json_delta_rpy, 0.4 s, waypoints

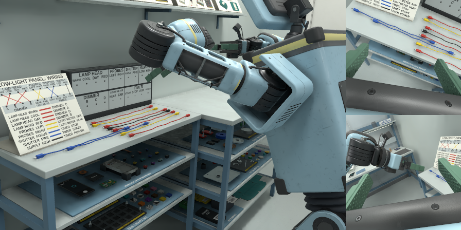R 411 22 1251, 24 97 1, 97 -24 -9, 110. L 474 262 1147, 72 26 -64, 34 -94 0, 110. Base. Camera -393 1085 1338, 66 -70 -27, -72 -70 5

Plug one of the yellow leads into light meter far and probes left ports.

{"right": {"position": {"x": 73.5, "y": -50.8, "z": -7.0}, "rotation": {"roll": 0.2, "pitch": 11.9, "yaw": -25.9}}, "left": {"position": {"x": -0.1, "y": -0.1, "z": 0.5}}}
